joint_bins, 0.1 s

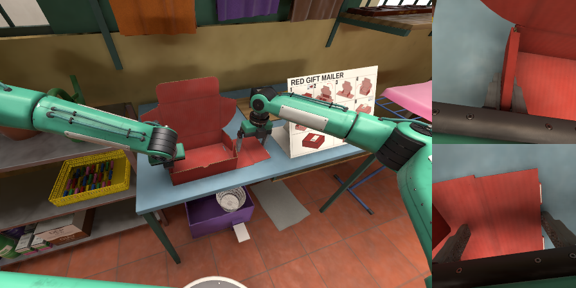R joints 84 27 -89 83 88 -85 35, 651 -104 17, -4 7 -100, 36 -93 -7, 106. L joints 107 40 -124 124 59 -74 112, 543 211 21, 44 19 -88, 36 -93 -3, 10. Torso joints 526. Base. Head 4 44. Camera 136 5 521, 71 5 -70, 7 -100 0

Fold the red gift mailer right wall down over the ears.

128 128 128 129 128 128 129 243 128 128 128 128 128 128 128 19 128 128 128 128 128 128
